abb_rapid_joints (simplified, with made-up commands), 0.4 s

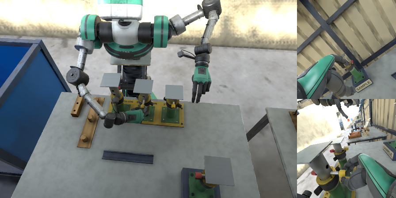R joints 76 12 -75 61 131 -76 -26, 438 112 195, -77 24 -60, 21 97 11, 12, tips 15 31 124, 24 61 126, 6 55 125, -10 43 56, -22 42 51. L joints 49 122 -34 130 79 -20 39, 489 365 393, 48 -5 -88, -87 9 -48, 66, tips 15 -6 124, 24 -87 125, 6 -88 125, -10 -40 66, -21 -39 60. Torso joints 210. Base. Camera 1003 185 1074, -58 -4 -81, -5 100 -1
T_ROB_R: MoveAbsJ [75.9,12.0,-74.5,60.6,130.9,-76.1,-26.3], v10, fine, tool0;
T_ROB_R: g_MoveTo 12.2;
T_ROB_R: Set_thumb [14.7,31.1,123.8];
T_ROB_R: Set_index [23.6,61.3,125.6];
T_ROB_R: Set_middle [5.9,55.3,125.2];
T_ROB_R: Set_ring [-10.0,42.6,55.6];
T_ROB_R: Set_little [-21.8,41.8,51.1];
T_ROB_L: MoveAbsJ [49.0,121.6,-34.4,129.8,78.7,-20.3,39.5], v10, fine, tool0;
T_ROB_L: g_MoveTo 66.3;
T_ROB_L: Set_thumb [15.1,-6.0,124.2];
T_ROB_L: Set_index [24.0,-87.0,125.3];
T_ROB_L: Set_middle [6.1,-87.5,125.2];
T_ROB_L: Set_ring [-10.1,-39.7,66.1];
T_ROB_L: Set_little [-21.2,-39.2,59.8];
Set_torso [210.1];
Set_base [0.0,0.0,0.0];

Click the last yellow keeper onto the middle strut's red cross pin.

T_ROB_R: MoveAbsJ [75.9,12.2,-74.5,61.2,130.6,-75.7,-26.4], v10, fine, tool0;
T_ROB_R: g_MoveTo 0.0;
T_ROB_R: Set_thumb [16.7,44.1,119.8];
T_ROB_R: Set_index [22.3,51.0,121.8];
T_ROB_R: Set_middle [6.6,52.1,124.0];
T_ROB_R: Set_ring [-10.1,42.8,55.2];
T_ROB_R: Set_little [-21.2,41.1,51.4];
T_ROB_L: g_MoveTo 66.4;
T_ROB_L: Set_index [24.0,-87.2,125.3];
T_ROB_L: Set_middle [6.1,-87.7,125.2];
T_ROB_L: Set_ring [-10.2,-40.1,66.8];
T_ROB_L: Set_little [-20.9,-39.3,59.5];
Set_base [0.2,0.1,0.0];
